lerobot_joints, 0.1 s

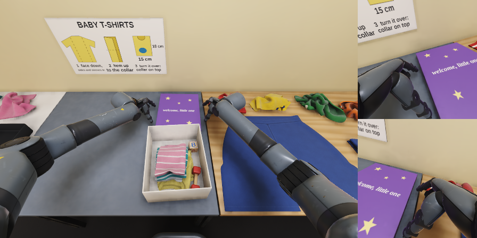R joints 35 27 -34 70 36 -46 46, 718 -149 49, 3 42 -91, 99 -13 -3, 70, tips 17 -13 122, 29 104 124, 6 44 75, -13 41 67. L joints 48 43 -65 72 54 -31 59, 714 151 45, 0 -42 -91, -100 -7 4, 70, tips 16 12 122, 29 -105 124, 6 -43 75, -13 -40 67. Torso joints 686. Base. Head 0 49. Camera 128 0 659, 66 0 -75, 0 -100 0
{"right_j1.pos": 35.3, "right_j2.pos": 27.3, "right_j3.pos": -34.4, "right_j4.pos": 70.0, "right_j5.pos": 36.4, "right_j6.pos": -45.5, "right_j7.pos": 46.2, "right_grip.pos": 73, "right_thumb_x.pos": 16.7, "right_thumb_y.pos": -12.6, "right_thumb_z.pos": 121.5, "right_index_x.pos": 28.8, "right_index_y.pos": 103.7, "right_index_z.pos": 124.3, "right_middle_x.pos": 5.6, "right_middle_y.pos": 43.7, "right_middle_z.pos": 74.7, "right_ring_x.pos": -13.1, "right_ring_y.pos": 40.6, "right_ring_z.pos": 66.9, "left_j1.pos": 48.4, "left_j2.pos": 42.6, "left_j3.pos": -64.8, "left_j4.pos": 71.6, "left_j5.pos": 53.7, "left_j6.pos": -31.0, "left_j7.pos": 58.9, "left_grip.pos": 73, "left_thumb_x.pos": 16.4, "left_thumb_y.pos": 12.4, "left_thumb_z.pos": 121.7, "left_index_x.pos": 28.9, "left_index_y.pos": -104.8, "left_index_z.pos": 123.8, "left_middle_x.pos": 5.6, "left_middle_y.pos": -43.4, "left_middle_z.pos": 74.6, "left_ring_x.pos": -13.1, "left_ring_y.pos": -40.3, "left_ring_z.pos": 66.6, "t1.pos": 686.4, "forward.pos": 0.0, "left.pos": 0.0, "turn_left.pos": 0.0, "pan.pos": 0.1, "tilt.pos": 48.7}

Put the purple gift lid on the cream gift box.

{"right_j1.pos": 35.4, "right_j2.pos": 27.2, "right_j3.pos": -34.4, "right_j4.pos": 69.7, "right_j5.pos": 36.5, "right_j6.pos": -45.4, "right_j7.pos": 46.1, "right_grip.pos": 73, "right_thumb_x.pos": 16.3, "right_thumb_y.pos": -13.0, "right_thumb_z.pos": 122.4, "right_index_x.pos": 28.7, "right_index_y.pos": 105.6, "right_index_z.pos": 124.2, "right_middle_x.pos": 5.6, "right_middle_y.pos": 43.7, "right_middle_z.pos": 74.6, "right_ring_x.pos": -13.1, "right_ring_y.pos": 40.6, "right_ring_z.pos": 66.9, "left_j1.pos": 48.4, "left_j2.pos": 42.5, "left_j3.pos": -64.8, "left_j4.pos": 71.5, "left_j5.pos": 53.7, "left_j6.pos": -31.0, "left_j7.pos": 58.9, "left_grip.pos": 74, "left_thumb_x.pos": 16.6, "left_thumb_y.pos": 12.5, "left_thumb_z.pos": 121.7, "left_index_x.pos": 29.0, "left_index_y.pos": -105.0, "left_index_z.pos": 123.7, "left_middle_x.pos": 5.6, "left_middle_y.pos": -43.4, "left_middle_z.pos": 74.5, "left_ring_x.pos": -13.2, "left_ring_y.pos": -40.3, "left_ring_z.pos": 66.7, "t1.pos": 686.4, "forward.pos": 0.1, "left.pos": 0.0, "turn_left.pos": 0.0, "pan.pos": 0.0, "tilt.pos": 48.7}
